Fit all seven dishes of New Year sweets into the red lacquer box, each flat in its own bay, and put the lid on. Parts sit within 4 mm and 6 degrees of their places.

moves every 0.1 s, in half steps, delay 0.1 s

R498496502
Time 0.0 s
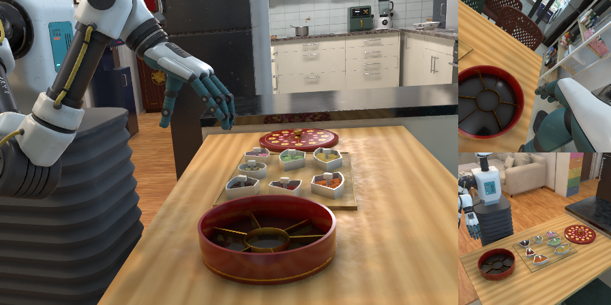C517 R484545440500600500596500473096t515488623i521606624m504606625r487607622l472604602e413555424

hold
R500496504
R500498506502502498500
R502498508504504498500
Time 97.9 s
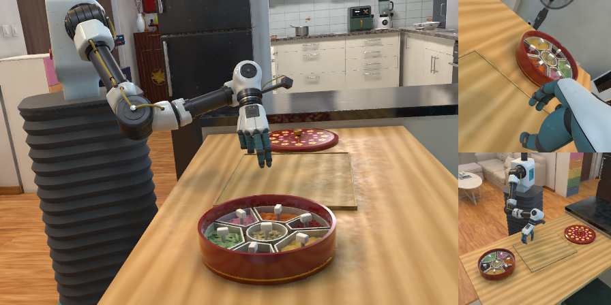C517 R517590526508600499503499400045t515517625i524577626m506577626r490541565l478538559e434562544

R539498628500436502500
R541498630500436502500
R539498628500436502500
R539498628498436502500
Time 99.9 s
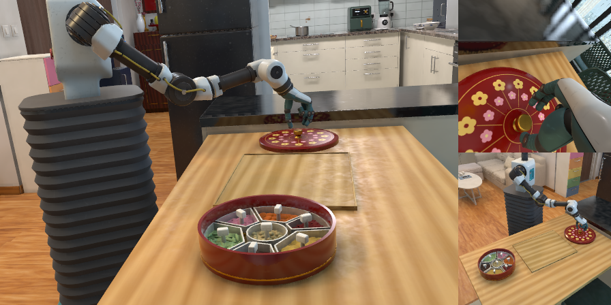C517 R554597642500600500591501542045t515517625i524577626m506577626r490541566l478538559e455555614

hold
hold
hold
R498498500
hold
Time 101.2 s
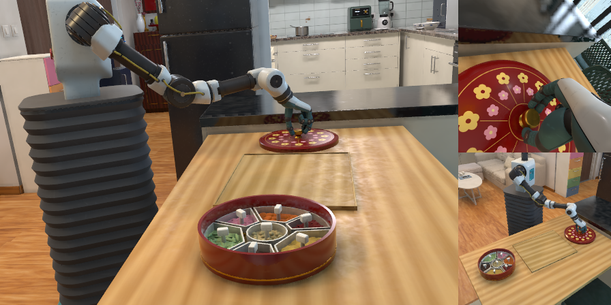C517 R554604641500600500591500542030t515525624i523570625m506570624r490541566l479539559e454556613

Ri500496500m500497501
hold
Ri500495500m500495500
Ri501500500m500495500
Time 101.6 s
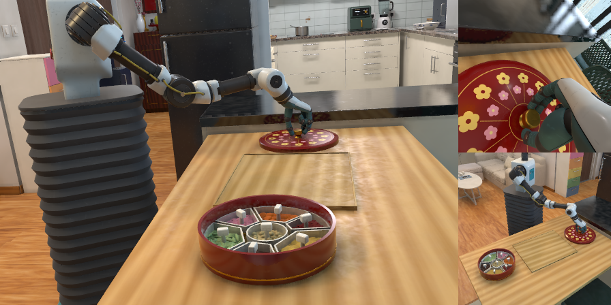C517 R554604641500600500591500542030t515522624i524567626m506567625r490541566l479539559e454556613

Ri500501500m500495500
Rt500503500i500498499m500499499
Rt501512498i499493499m500496498r500500499l500500499
Rt502521495i499489497m499492496r500500497l500500497
Rt501519495m499491496
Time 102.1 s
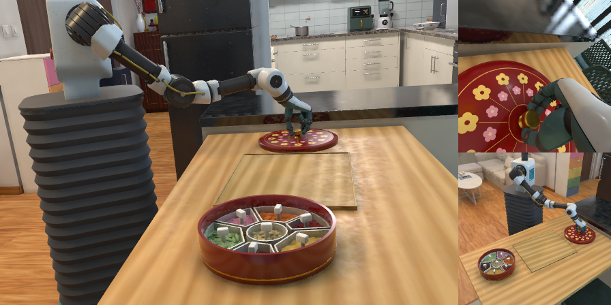C517 R554604641500600500591500542027t515524624i524565625m506565625r490541565l479539559e454556613

Rt501519495i498489497m500490496r500500497l501500497
R498494500r500500497
R498488500l501501498
R498478500r500500497l500500498
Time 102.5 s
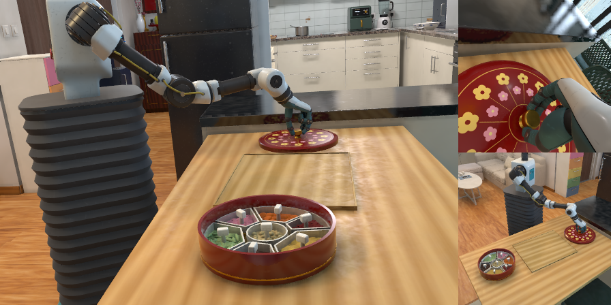C517 R554604641500600500591500542024t515525624i524564625m507563625r490541562l479539555e454556613

R498456502t502521494i499489497m499490496l500500498
R498438502t502524493i499488496m499489496r500501497l500500498
R498420502t503527491i498487495m499488495l500501498
R498418502m499487495r500501498
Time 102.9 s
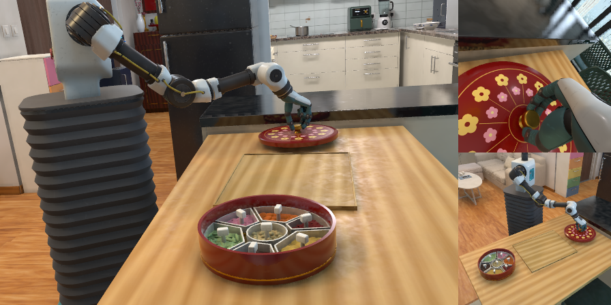C517 R554598641500600500591500542024t515525624i524564625m506563625r490541559l479540553e454556613

R498430502t503528490i497485495m499486494r500501498l500501499
R498448500l500501499
R498470500
hold
